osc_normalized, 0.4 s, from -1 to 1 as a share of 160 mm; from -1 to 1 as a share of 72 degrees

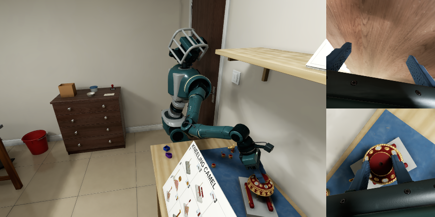R 108 -806 163, 41 -36 -84, -67 -74 -1, 43. L 214 455 408, 82 16 -55, 17 -98 -3, 110. Base. Camera -394 -1270 733, 17 89 -41, 98 -20 -3

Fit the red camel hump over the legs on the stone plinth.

[0.014, 0.009, -0.049, 0.000, 0.000, 0.000, 0.39, 0.000, 0.000, 0.000, 0.000, 0.000, 0.000, -1.00, 0.000, 0.000, 0.000]
